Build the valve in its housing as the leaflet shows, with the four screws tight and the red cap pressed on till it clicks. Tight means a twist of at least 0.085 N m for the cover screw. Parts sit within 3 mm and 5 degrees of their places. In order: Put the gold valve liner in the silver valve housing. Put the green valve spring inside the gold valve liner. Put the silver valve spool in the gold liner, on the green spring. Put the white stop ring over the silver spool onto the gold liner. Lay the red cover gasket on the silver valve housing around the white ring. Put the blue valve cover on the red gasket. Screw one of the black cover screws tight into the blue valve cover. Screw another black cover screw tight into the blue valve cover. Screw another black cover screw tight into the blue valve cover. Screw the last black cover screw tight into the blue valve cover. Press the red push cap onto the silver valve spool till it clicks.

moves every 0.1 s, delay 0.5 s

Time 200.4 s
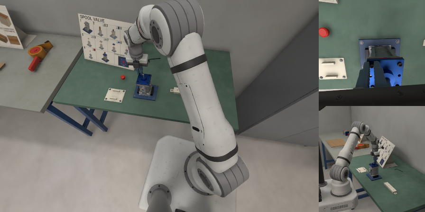C562 R468654388500600500598500479008e506545321

R500500499500559500500
R500500499500559500500
R500500499500560500500
R500500499500560499500
R500500499500559499500
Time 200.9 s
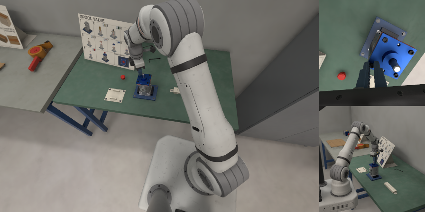C562 R468654388500600500513500401008e506545321

R500500499500559500500
R500500499500560500500
R500500499500560500500
R499500499500559500500
R499500499500559500500
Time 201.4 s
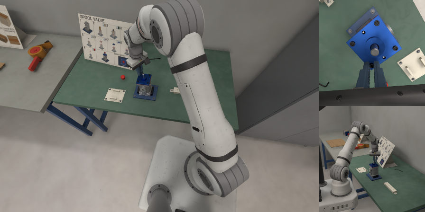C562 R468654388500600500423500436008e506544321

R499500499500560500500
R499500499500560500500
R499500499500560500500
R499500499500559500500
R499500499500559500500
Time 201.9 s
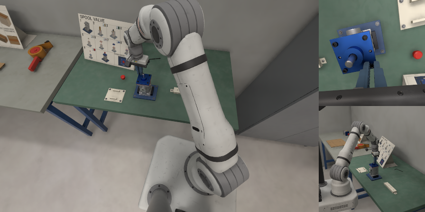C562 R468654388500600500414500551008e506544321

R499500499500560500500
R499500499500560500500
R499500499500555500500
R499500499500535500500
hold
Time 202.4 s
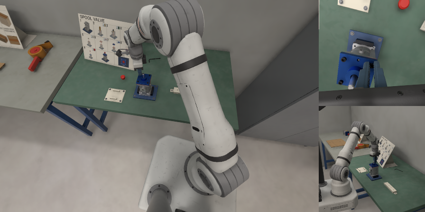C562 R468654388500600500508500600008e506544321

R499500499499502500500
hold
hold
R499500499500495500514
R499500499500488500507
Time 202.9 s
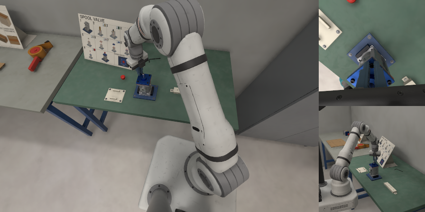C562 R468654388499600500574500567008e506544321

R499500499500472501500
R500499500500456501500
R501499501500447500500
R500500500500442500500
R500500500499441501500
